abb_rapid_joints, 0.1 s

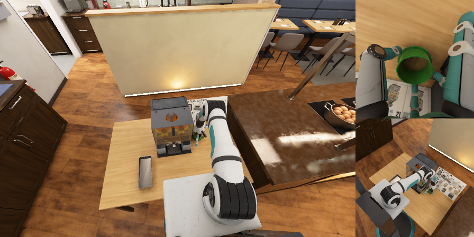R joints 10 84 67 0 28 -64, 635 -104 46, 0 0 -100, 59 81 0, 97, tips 0 -57 146, 112 -36 130, 34 46 147, -33 46 147, -110 -35 132. Torso joints 893. Base. Head -9 52. Camera 19 175 1113, 61 -9 -78, -15 -99 0
MoveAbsJ [10.2,84.5,67.0,-0.4,28.5,-63.9], vmax, fine, tool0;
g_MoveTo 97.4;
Set_thumb [0.0,-56.6,146.5];
Set_index [111.6,-36.1,130.4];
Set_middle [33.6,45.8,146.8];
Set_ring [-33.3,45.9,146.7];
Set_little [-110.0,-35.3,131.9];
Set_torso [892.6];
Set_base [0.0,0.0,0.0];
Set_head [-8.6,51.5];

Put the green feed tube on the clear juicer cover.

MoveAbsJ [10.1,84.4,67.1,-0.4,28.3,-63.9], vmax, fine, tool0;
g_MoveTo 95.7;
Set_thumb [0.0,-54.6,146.5];
Set_index [112.6,-37.1,129.4];
Set_middle [33.3,45.6,146.8];
Set_ring [-32.3,44.9,146.7];
Set_little [-113.0,-36.6,128.0];
Set_base [-0.1,-0.2,0.0];
